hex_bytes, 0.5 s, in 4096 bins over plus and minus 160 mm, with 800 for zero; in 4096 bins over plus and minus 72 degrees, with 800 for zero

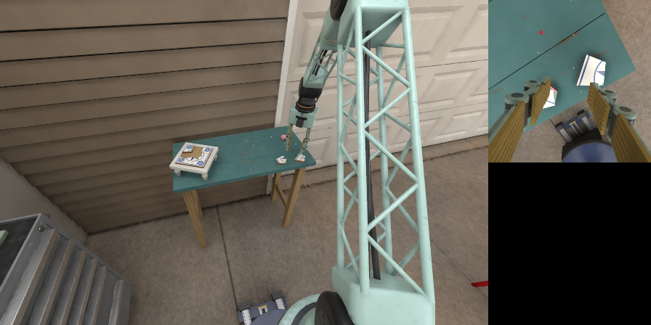R 281 711 857, -2 100 -1, 91 1 -42, 63. Camera 800, 0 69 72, 100 0 0

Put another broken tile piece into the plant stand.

9709DE8F47FD8018D5A49
